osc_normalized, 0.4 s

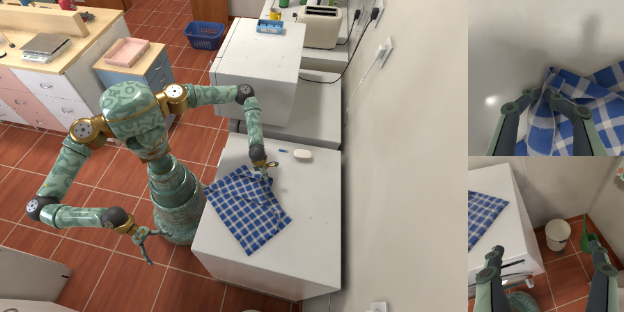R 485 -114 1002, 68 40 -62, 50 -86 0, 83, tips 0 -50 96, 0 49 97. L 400 375 868, 24 19 -95, 83 -55 10, 0, tips 0 1 94, 0 -5 96. Camera 770 20 1784, -49 26 -83, 51 86 -3

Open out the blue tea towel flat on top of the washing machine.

[0.000, 0.000, 0.000, 0.000, 0.000, 0.000, -1.00, 0.000, 0.000, 0.000, 0.000, 0.000, 0.000, 0.000, 0.000, 0.000, 0.000, 0.000, 0.000, -0.16, 0.000, 0.259, 0.069, 0.000, -0.329, 0.145]
